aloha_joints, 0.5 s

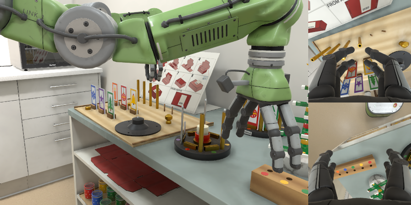R joints 18 -15 75 47 128 137 20, 484 -330 148, 0 0 -100, 0 100 0, 126, tips 18 -74 147, 18 74 147, -18 74 147, -18 -74 147. L joints 27 14 67 16 42 -121 102, 544 431 155, -1 -1 -100, -4 -100 1, 24, tips 18 20 146, 18 -20 146, -18 -20 147, -18 20 147. Torso joints 813. Base. Camera 145 -712 353, 32 91 -25, 94 -33 1
[0.469, 0.240, 1.173, 0.286, 0.728, -2.113, 1.783, 0.19, 0.018, 0.020, 0.146, 0.018, -0.020, 0.146, -0.018, -0.020, 0.147, -0.018, 0.020, 0.147, 0.320, -0.256, 1.305, 0.822, 2.242, 2.386, 0.351, 1.00, 0.018, -0.074, 0.147, 0.018, 0.074, 0.147, -0.018, 0.074, 0.147, -0.018, -0.074, 0.147, 0.813, 0.000, 0.000, 0.000]

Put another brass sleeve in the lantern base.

[0.471, 0.240, 1.072, 0.317, 0.658, -1.995, 1.713, 0.19, 0.018, 0.020, 0.146, 0.018, -0.020, 0.146, -0.018, -0.020, 0.147, -0.018, 0.019, 0.147, 0.320, -0.256, 1.306, 0.822, 2.241, 2.386, 0.351, 1.00, 0.018, -0.074, 0.147, 0.018, 0.074, 0.147, -0.018, 0.074, 0.147, -0.018, -0.074, 0.147, 0.813, 0.000, 0.000, 0.000]
